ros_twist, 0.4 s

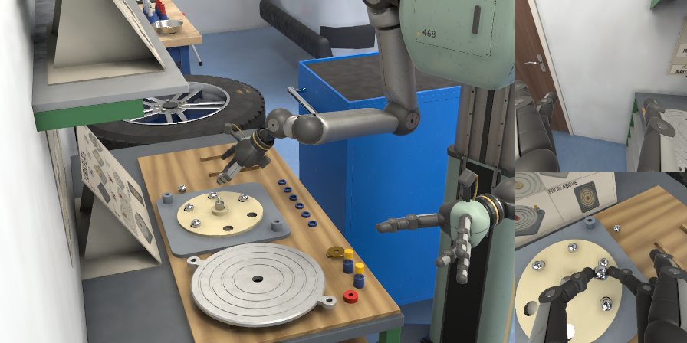R 422 -474 109, 37 -59 -72, -80 -59 8, 19, tips 0 -20 144, 23 78 145, 0 17 146, -23 82 143. L 578 262 308, 97 -21 -7, -22 -97 -11, 126, tips 0 76 145, 23 -102 129, 0 -74 147, -23 -102 129. Base. Camera 1358 812 916, -57 -69 -45, -76 65 -4

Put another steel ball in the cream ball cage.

right_twist: {linear: {x: 0.134, y: 0.200, z: -0.008}, angular: {x: 0.01, y: 0.05, z: -0.14}}
right_gripper: {position: 0.005}
right_thumb: {thumb_x: 0.000, thumb_y: 0.000, thumb_z: 0.000}
right_index: {index_x: 0.000, index_y: 0.000, index_z: 0.000}
right_middle: {middle_x: 0.000, middle_y: 0.000, middle_z: 0.000}
right_ring: {ring_x: 0.000, ring_y: 0.000, ring_z: 0.000}
left_twist: {linear: {x: 0.001, y: 0.001, z: -0.001}, angular: {x: 0.00, y: 0.00, z: 0.00}}
left_gripper: {position: 0.126}
left_thumb: {thumb_x: 0.000, thumb_y: 0.000, thumb_z: 0.000}
left_index: {index_x: 0.000, index_y: 0.000, index_z: 0.000}
left_middle: {middle_x: 0.000, middle_y: 0.000, middle_z: 0.000}
left_ring: {ring_x: 0.000, ring_y: 0.000, ring_z: 0.000}
cmd_vel: {linear: {x: 0.000, y: 0.000}, angular: {z: 0.000}}
